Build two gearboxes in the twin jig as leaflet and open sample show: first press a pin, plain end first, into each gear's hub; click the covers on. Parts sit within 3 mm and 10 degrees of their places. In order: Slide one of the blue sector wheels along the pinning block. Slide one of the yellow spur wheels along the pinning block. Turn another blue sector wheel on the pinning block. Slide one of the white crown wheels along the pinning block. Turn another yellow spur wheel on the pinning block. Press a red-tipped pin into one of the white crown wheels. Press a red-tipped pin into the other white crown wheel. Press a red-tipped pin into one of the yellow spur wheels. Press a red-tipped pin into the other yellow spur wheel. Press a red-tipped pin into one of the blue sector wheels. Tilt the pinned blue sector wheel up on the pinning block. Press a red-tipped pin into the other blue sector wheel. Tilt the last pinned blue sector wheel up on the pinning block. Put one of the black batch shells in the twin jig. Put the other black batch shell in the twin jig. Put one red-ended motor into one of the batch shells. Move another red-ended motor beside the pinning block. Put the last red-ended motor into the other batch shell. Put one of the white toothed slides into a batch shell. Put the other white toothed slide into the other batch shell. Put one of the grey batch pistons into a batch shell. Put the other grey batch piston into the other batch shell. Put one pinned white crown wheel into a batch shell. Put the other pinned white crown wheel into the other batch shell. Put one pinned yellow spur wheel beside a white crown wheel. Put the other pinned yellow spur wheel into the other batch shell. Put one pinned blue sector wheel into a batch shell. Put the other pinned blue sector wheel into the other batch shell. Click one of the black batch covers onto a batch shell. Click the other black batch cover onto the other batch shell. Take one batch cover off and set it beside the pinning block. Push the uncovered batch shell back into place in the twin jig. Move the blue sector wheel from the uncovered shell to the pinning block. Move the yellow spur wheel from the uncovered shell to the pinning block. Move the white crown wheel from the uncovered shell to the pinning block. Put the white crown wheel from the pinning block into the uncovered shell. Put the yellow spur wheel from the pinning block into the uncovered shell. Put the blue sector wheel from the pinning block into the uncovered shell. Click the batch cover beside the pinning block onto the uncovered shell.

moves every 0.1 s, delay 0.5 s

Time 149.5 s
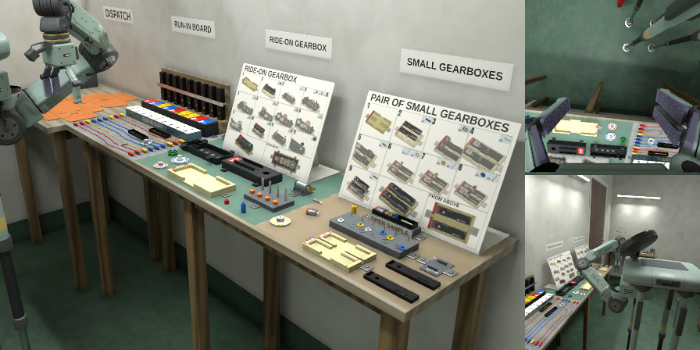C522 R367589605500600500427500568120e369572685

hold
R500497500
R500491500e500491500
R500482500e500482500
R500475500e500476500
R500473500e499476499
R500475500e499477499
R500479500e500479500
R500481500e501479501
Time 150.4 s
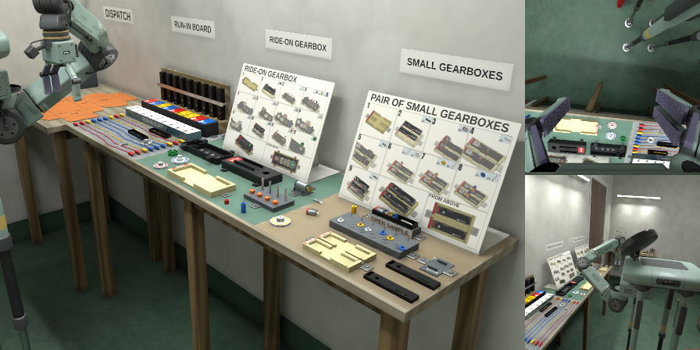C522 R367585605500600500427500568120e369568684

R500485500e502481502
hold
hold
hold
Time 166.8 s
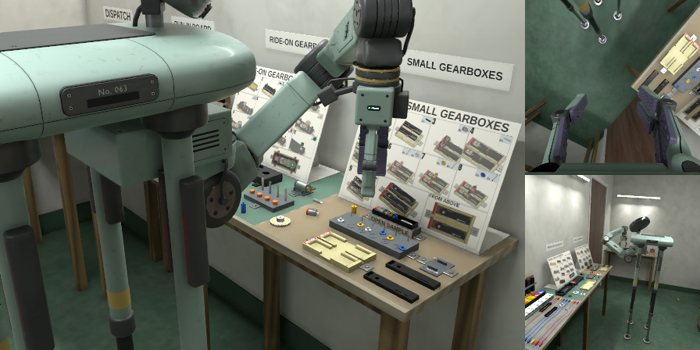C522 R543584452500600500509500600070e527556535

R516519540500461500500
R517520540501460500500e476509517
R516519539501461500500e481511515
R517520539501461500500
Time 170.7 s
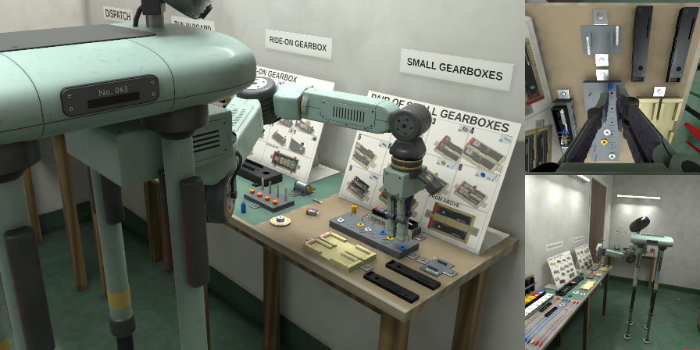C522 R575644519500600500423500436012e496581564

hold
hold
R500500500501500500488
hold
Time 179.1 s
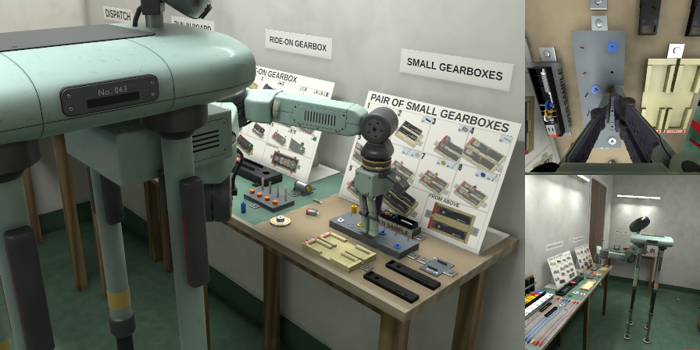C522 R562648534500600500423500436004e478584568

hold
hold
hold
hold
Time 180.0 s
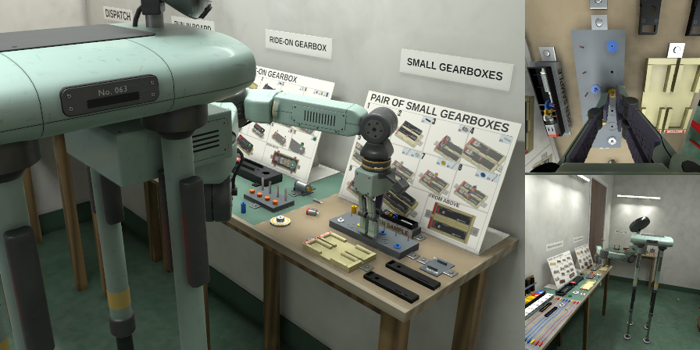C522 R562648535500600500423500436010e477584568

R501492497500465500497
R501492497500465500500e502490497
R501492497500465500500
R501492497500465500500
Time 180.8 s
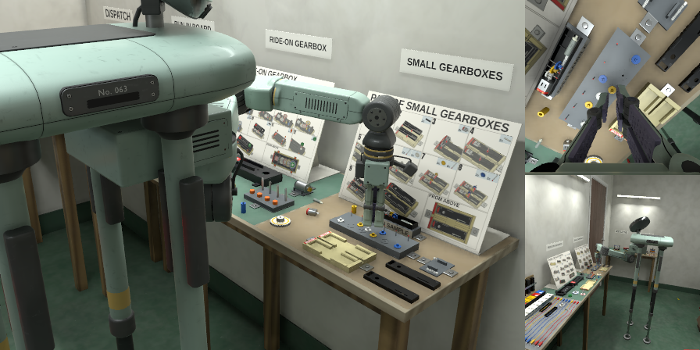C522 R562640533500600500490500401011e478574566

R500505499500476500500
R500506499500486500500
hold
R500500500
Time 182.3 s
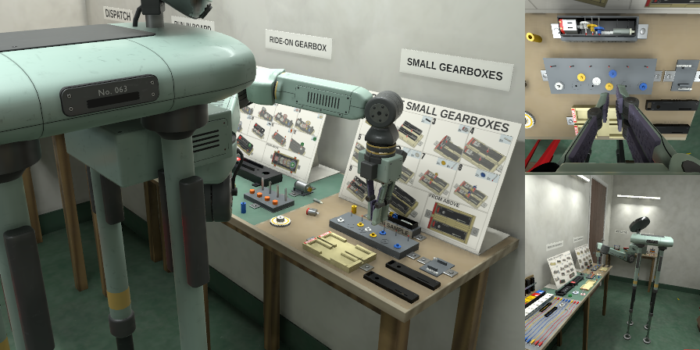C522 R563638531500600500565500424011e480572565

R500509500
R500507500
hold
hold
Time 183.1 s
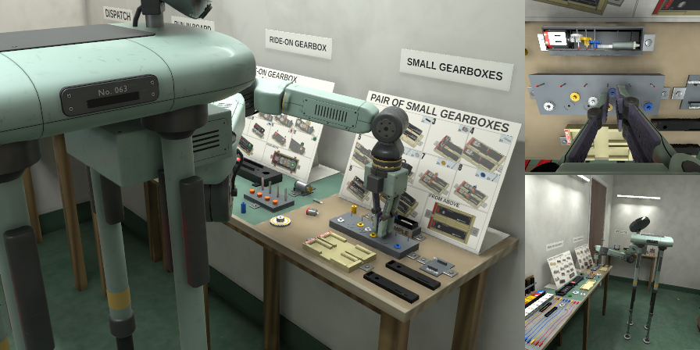C522 R568648535500600500565500424011e483577566

hold
hold
hold
hold
hold
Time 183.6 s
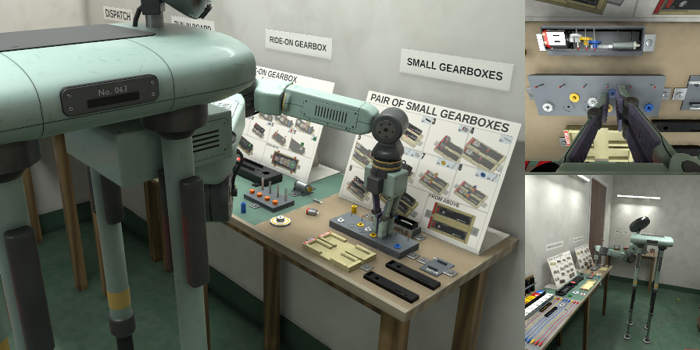C522 R568648535500600500565500424007e483577566

hold
hold
hold
R500493500500507500500
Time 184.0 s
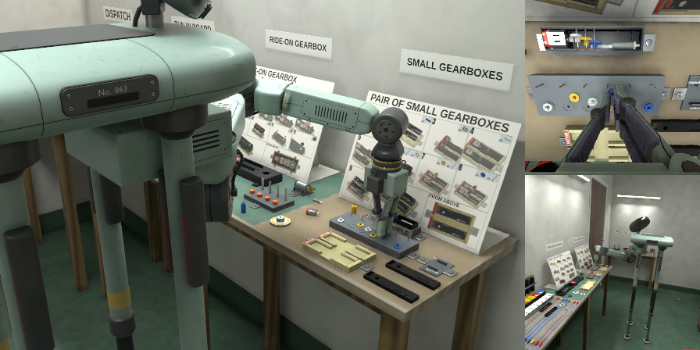C522 R568648535500600500565500424004e483577566

R500486499500514500500
R500485498500523500500
R500488497500531500500
R500490497500536501500
R500491496500535501500
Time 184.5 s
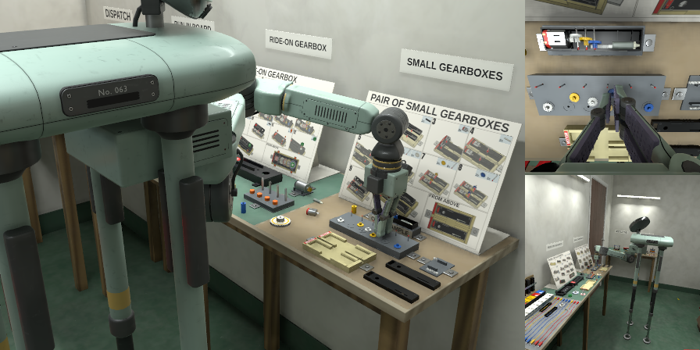C522 R568648535500600500564500423004e483577566

R499492493500535500500
R499494492500536500500
R499497491500536500500
R500501491499536501500
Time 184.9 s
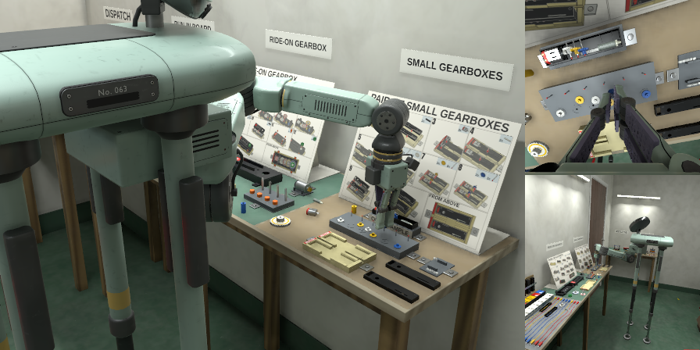C522 R567642534500600501532500405004e483577566

R500505491499535500500
R500508494500534500500
R499511496500531500500
R500511498500525500500
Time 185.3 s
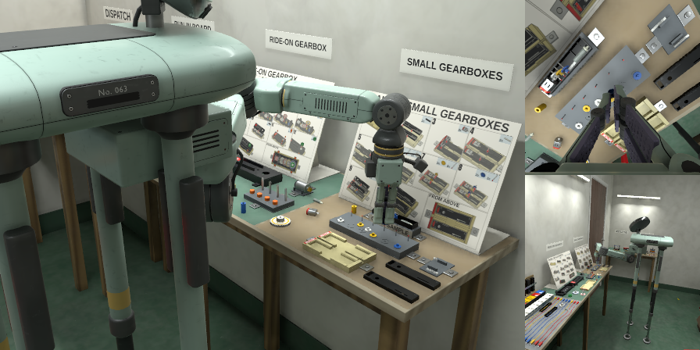C522 R567639531500600501481501402004e484579566

R500507500500514500500
hold
R500500500
hold
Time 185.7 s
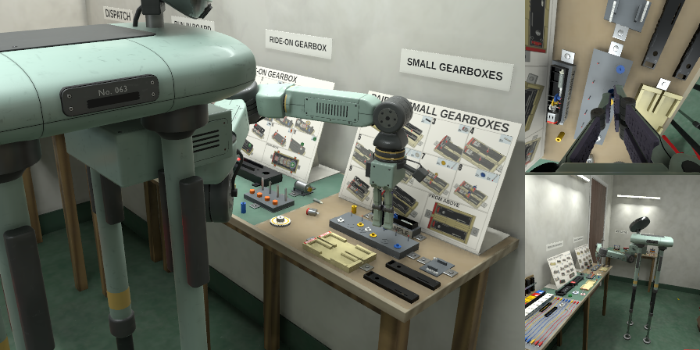C522 R567642528500600500436500423004e486583567

hold
hold
hold
hold
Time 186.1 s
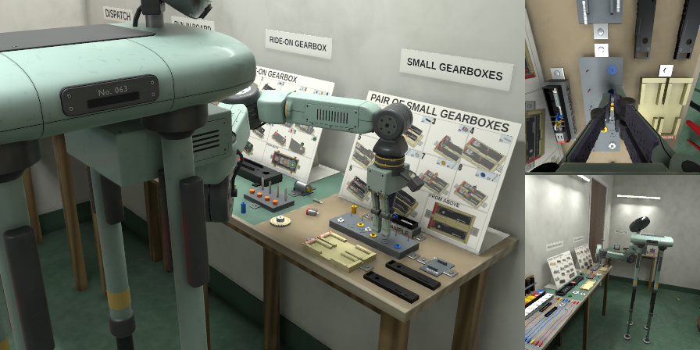C522 R567644528500600500423500436004e486585567

R500506500
R500511500
R500511500
R500507500
R500503500
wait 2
R500500500500500500510
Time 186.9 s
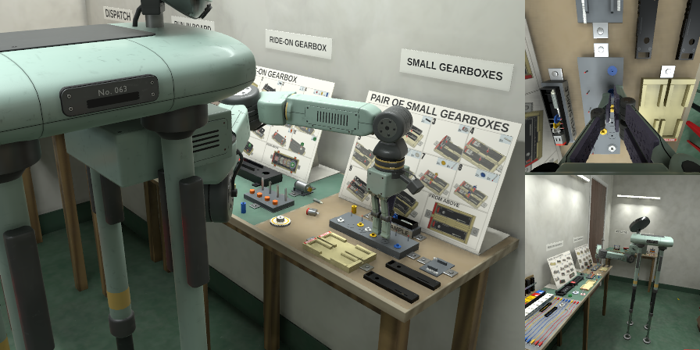C522 R567647528500600500424500435004e486586567

R500500500500500500504
hold
hold
hold
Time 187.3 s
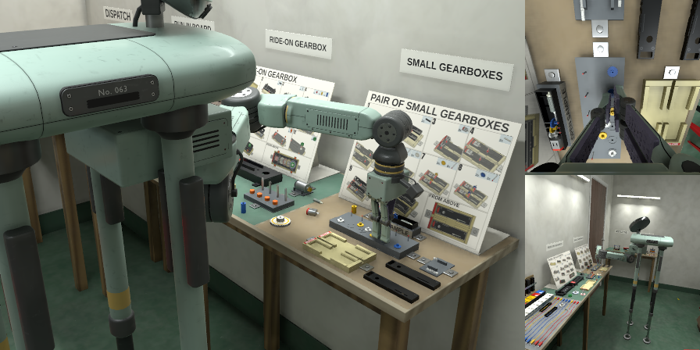C522 R567648528500600500424500435004e486587568

hold
R499490502
R496480507500500500504
R489475518
R481477529
R477482536e465499503
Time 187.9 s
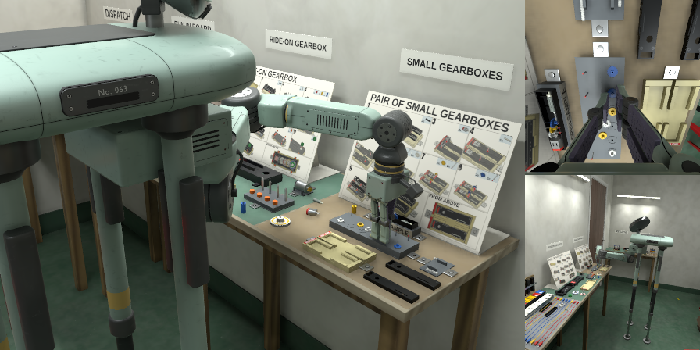C522 R567648528500600500424500435010e486587568

R478489534500500500497
R483499525
R491506513
R497507505
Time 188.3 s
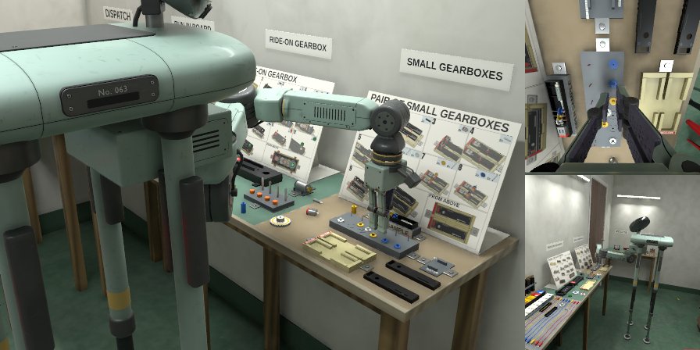C522 R564640533500600500424500436014e479583568

hold
R500500500
hold
hold
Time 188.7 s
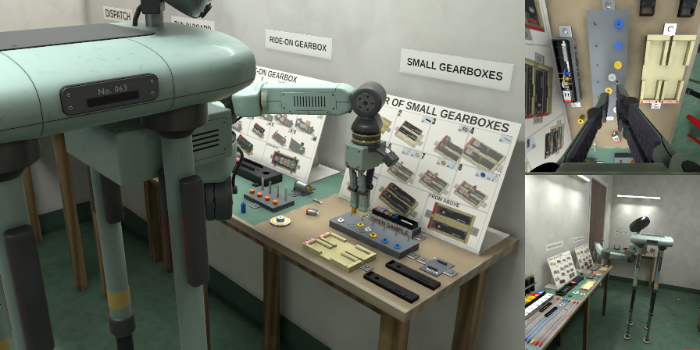C522 R556637545500600500424500435011e468585568

hold
hold
hold
hold
R506506493
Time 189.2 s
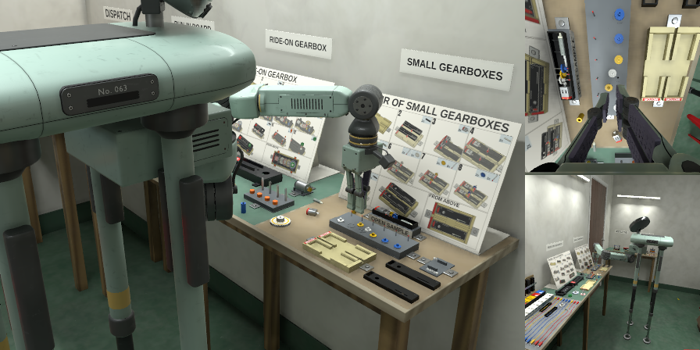C522 R556638546500600500424500435011e468585568

R511512487
R511516487
R507516492
R503513496
R501511499
R500509500
R500507500
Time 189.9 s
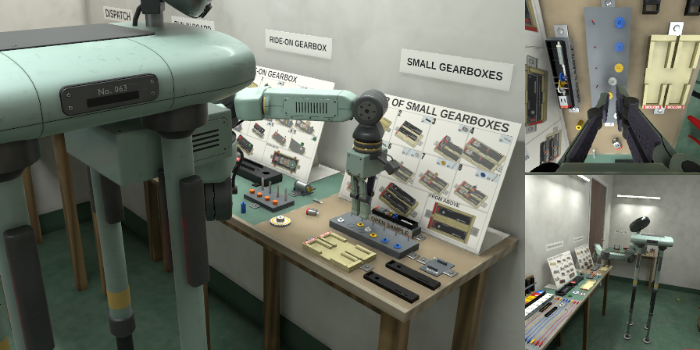C522 R559642542500600500424500436011e473586569

R500504500
hold
hold
hold
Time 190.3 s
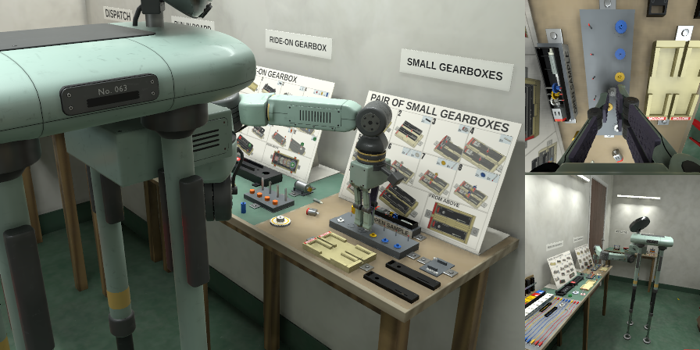C522 R560647541500600500424500435011e474588569

R500500500500500500489
hold
hold
hold
hold
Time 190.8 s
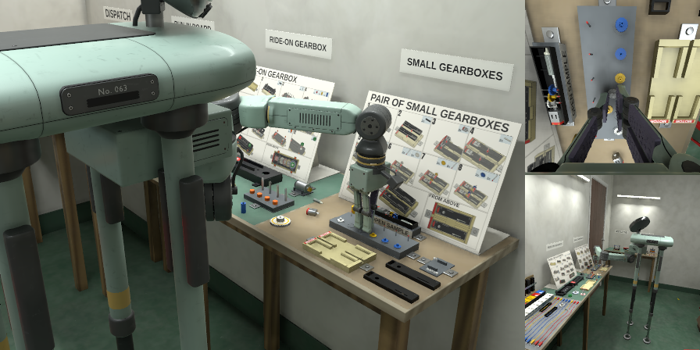C522 R560648541500600500424500435011e474589569

hold
hold
hold
hold
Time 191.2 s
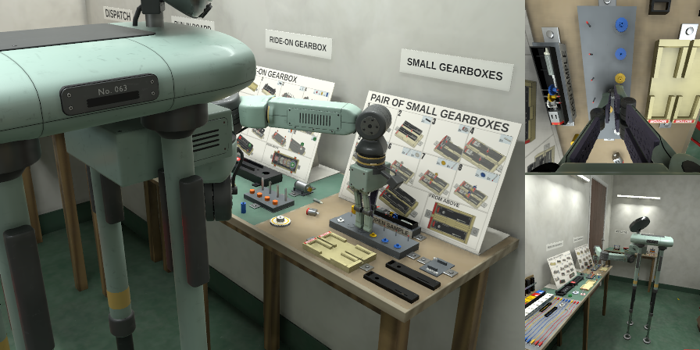C522 R560648541500600500424500435005e474589569

hold
R500496500
R497493502
R482494512
R469498522
R474501519
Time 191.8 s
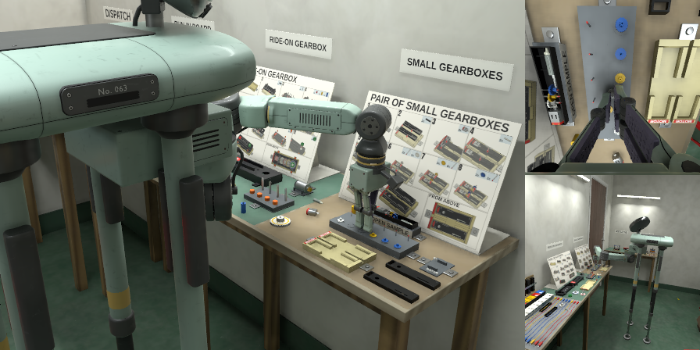C522 R560648541500600500424500435004e474589569

R490504507
R500506500
R501505499
hold
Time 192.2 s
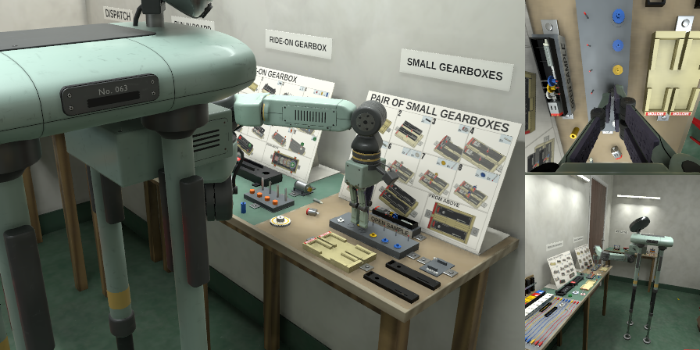C522 R553646546500600500424500435004e466588569

R500501500
hold
hold
R500500500500500500510
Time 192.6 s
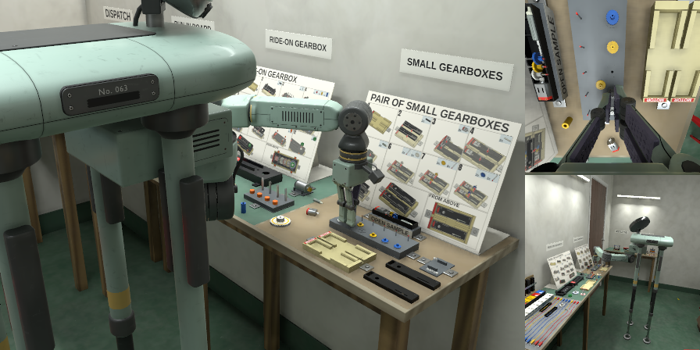C522 R551648547500600500424500435004e463589569

R500500500500500500504
hold
hold
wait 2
R500492499500494500500
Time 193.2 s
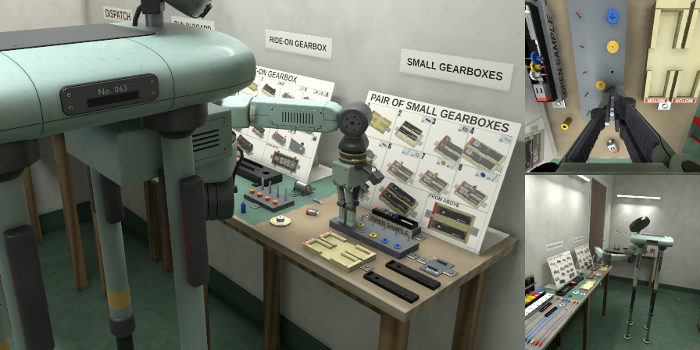C522 R551648548500600500424500435007e463589569

R500485499500486500504
R499484499500476500500
R499487498500469500500
R499488497500466500500
R499488497500466500497
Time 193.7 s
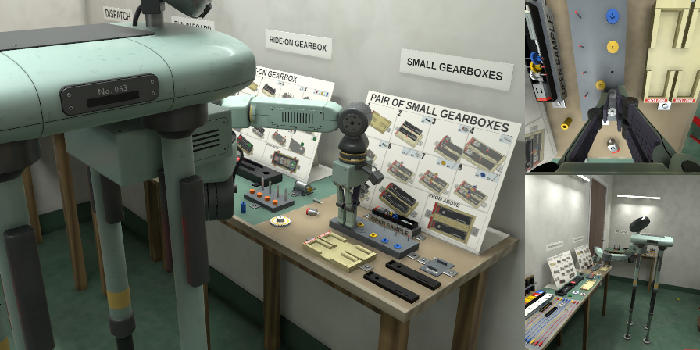C522 R551647547500600500426500433010e463589569

R499488497500465500500
R499489497500465500500
R499496498500470500500e498493498
R499503499500476500500
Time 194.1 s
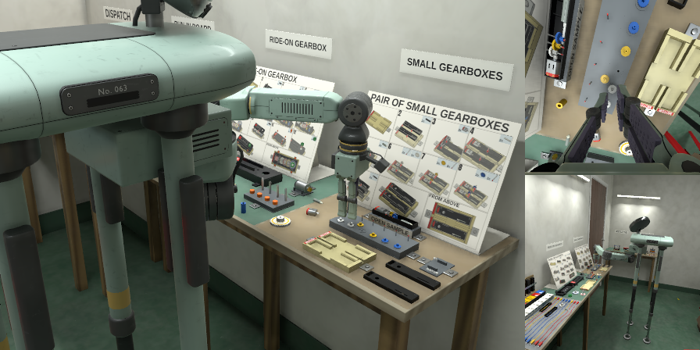C522 R550641547500600500458500409014e462583568

R499504499500486500500
hold
R500500500
hold
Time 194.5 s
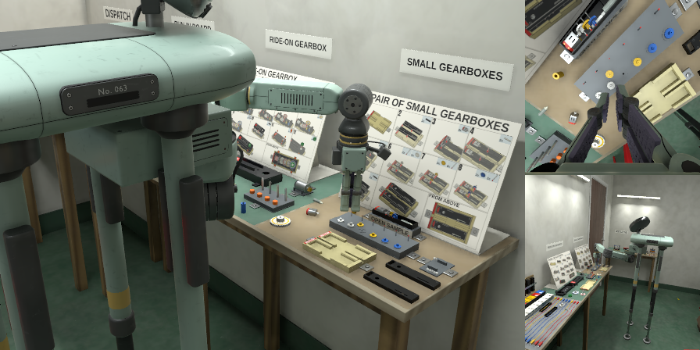C522 R550637545500600500505500400011e462578566

hold
hold
hold
hold
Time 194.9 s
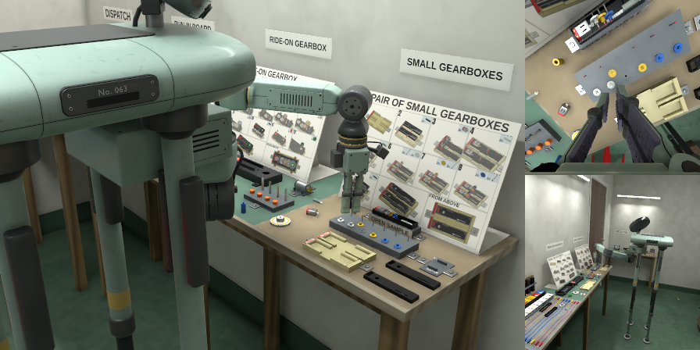C522 R550638545500600500518500402011e462577566

hold
R509506502
R517512503
R516516502
R510516501
R504513501
R502511500
R501509500
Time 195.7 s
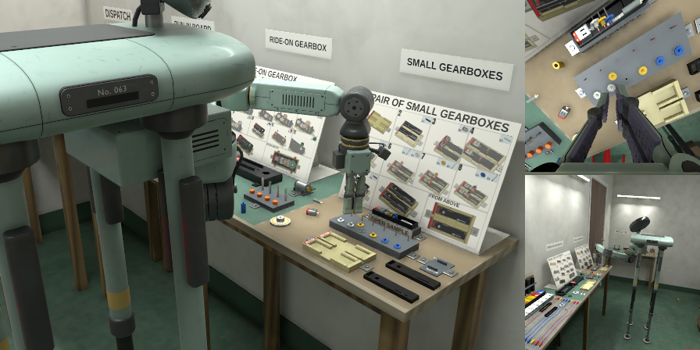C522 R553641546500600500517500402011e465579567

R500507500
hold
hold
hold
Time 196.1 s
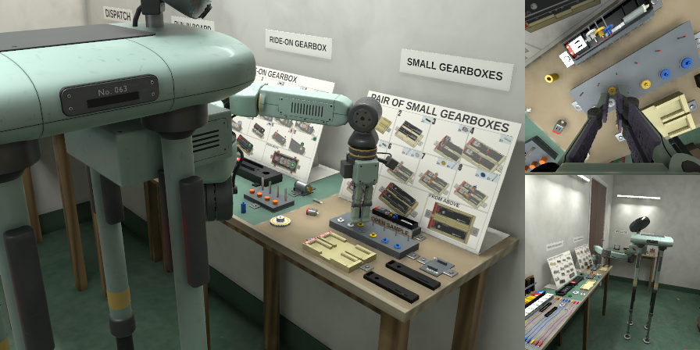C522 R556646546500600500518500402011e468581568

R500500500499500500489
hold
hold
hold
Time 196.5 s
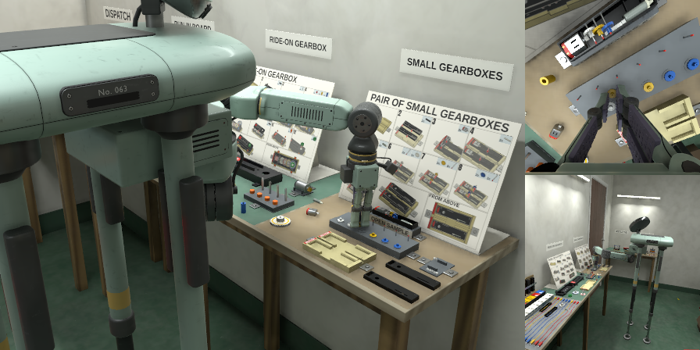C522 R556648546500600500517500402011e468582568

hold
hold
hold
hold
hold
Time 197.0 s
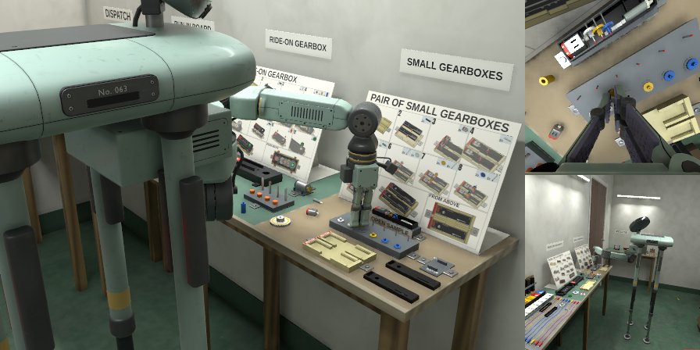C522 R556648546500600499517499402004e468582568

hold
R500494499500506500500
R500487498500513500500
R500487496501523500500
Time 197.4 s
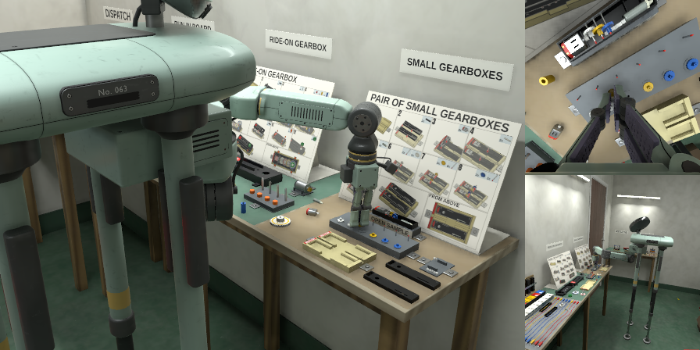C522 R556648546500600500517500402004e468582568

R500491495500531500500
R501495493500535500500
R501495492500535500500
R501496492500535500500
R500497493500534500500
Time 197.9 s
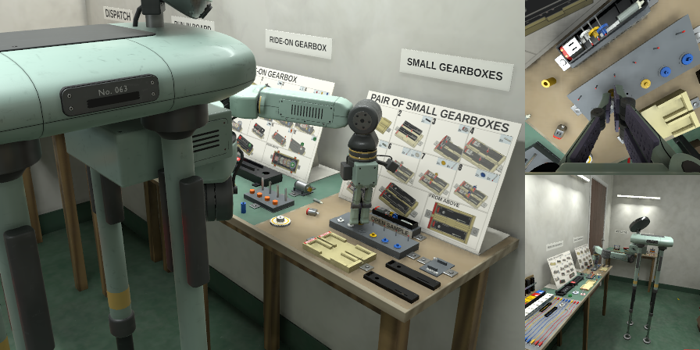C522 R556645546500600500505500400004e468581568

R500503495500530500500
R500508497500524500500
R500507499500513500500
R500502500500505500500
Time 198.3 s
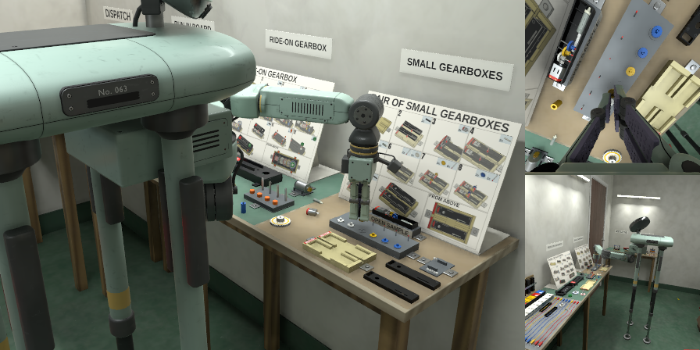C522 R556642543500600500456500410004e469583568

R500500500
hold
hold
hold
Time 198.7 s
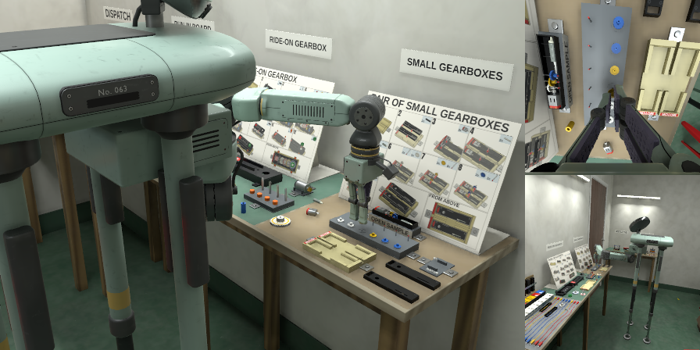C522 R556644541500600500425500434004e470586569

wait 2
R500505500
R500510500
R501511500
R501507500
R500504500
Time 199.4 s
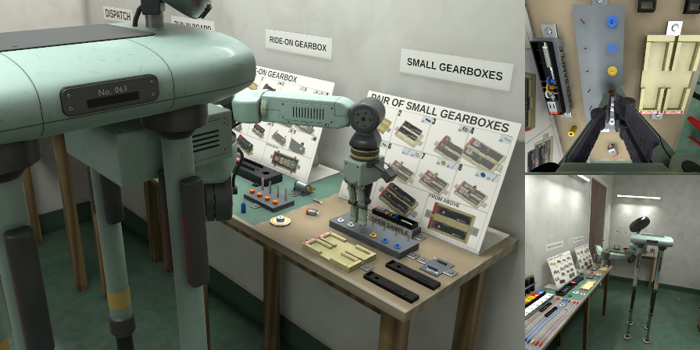C522 R556644541500600500424500436004e470586569

hold
hold
R500500501499500501500
hold
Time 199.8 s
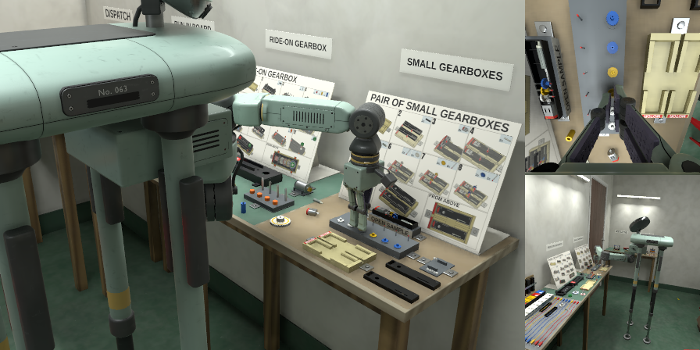C522 R556648541500600500424500436004e470588569

hold
hold
R500500500500500500510
R500500500500500500504
